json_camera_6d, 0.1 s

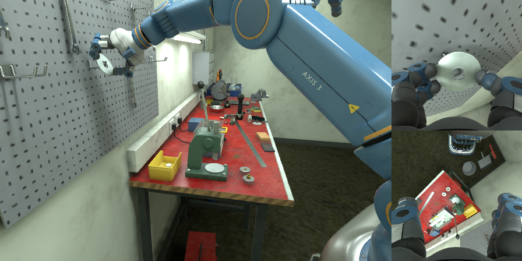R 312 -307 558, -1 94 33, -83 18 -53, 115, tips 0 -72 116, 15 70 117, -15 70 117. L -255 -199 657, -86 40 33, 51 51 69, 51, tips 0 38 110, 15 -36 111, -15 -36 110. Camera 550, 1 -94 -33
{"right": {"position": [0.312, -0.307, 0.558], "rotation": [0.556, 0.282, -0.782, -0.831, 0.176, -0.527], "gripper": 0.115, "thumb": [0.000, -0.072, 0.116], "index": [0.015, 0.070, 0.117], "middle": [-0.015, 0.070, 0.117]}, "left": {"position": [-0.255, -0.199, 0.657], "rotation": [-0.112, -0.757, 0.643, 0.506, 0.514, 0.693], "gripper": 0.051, "thumb": [0.000, 0.038, 0.110], "index": [0.015, -0.036, 0.111], "middle": [-0.015, -0.036, 0.110]}}

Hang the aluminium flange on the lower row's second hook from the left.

{"right": {"position": [0.312, -0.307, 0.558], "rotation": [0.556, 0.282, -0.782, -0.831, 0.176, -0.527], "gripper": 0.115, "thumb": [0.000, -0.072, 0.116], "index": [0.015, 0.070, 0.117], "middle": [-0.015, 0.070, 0.117]}, "left": {"position": [-0.259, -0.192, 0.660], "rotation": [-0.111, -0.758, 0.642, 0.505, 0.513, 0.694], "gripper": 0.047, "thumb": [0.000, 0.036, 0.109], "index": [0.014, -0.035, 0.110], "middle": [-0.014, -0.034, 0.110]}}
